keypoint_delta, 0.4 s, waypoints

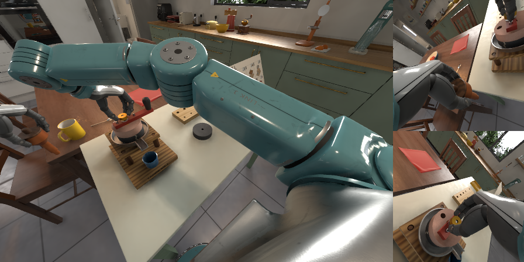R -268 289 369, -1 100 1, 50 0 86, 26, tips 15 26 125, 21 66 125, 4 68 125. L -502 300 277, 0 100 0, 2 0 -100, 46, tips 15 -14 124, 22 -74 125, 4 -76 125. Base. Camera 493, 0 71 70, 100 0 0

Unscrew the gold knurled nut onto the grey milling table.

R500501500511500519489500482t502525491i500486495m500492496 L500500500500499515499499485t502472495i499518496m500510498 B500500500
